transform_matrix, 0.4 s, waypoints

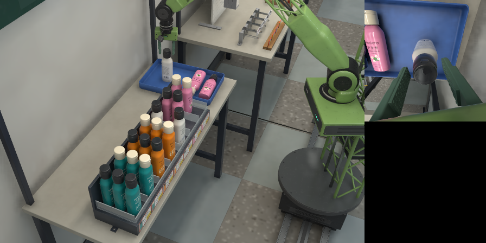R 892 -244 176, 1 0 -100, 100 -8 1, 58. Base. Camera 822 1620 1374, 0 -74 -67, -100 0 0
matrix: 0.081 0.997 0.006 0.892 0.997 -0.081 0.003 -0.244 0.004 0.006 -1.000 0.176; gripper: 0.058
base: 0.000 0.000 0.000

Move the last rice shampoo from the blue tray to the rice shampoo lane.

matrix: 0.081 0.997 0.008 0.892 0.997 -0.081 0.003 -0.244 0.003 0.008 -1.000 0.173
